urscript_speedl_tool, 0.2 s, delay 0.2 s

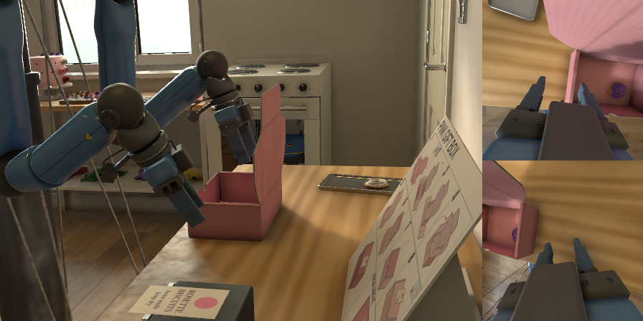R -96 329 951, 45 87 20, 11 17 -98, 43. L 3 324 1320, 33 94 -11, -29 -1 -96, 66. Base. Camera 435, -1 25 97, 100 4 0

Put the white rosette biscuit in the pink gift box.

speedl(in_tool([0.000, 0.000, 0.000, 0.00, 0.00, 0.00]), a=5) # right
rq_move(139) # right
speedl(in_tool([0.065, -0.247, 0.028, 0.00, -0.05, 0.00]), a=5) # left
rq_move(67) # left
set_base([0.000, 0.000, 0.00])
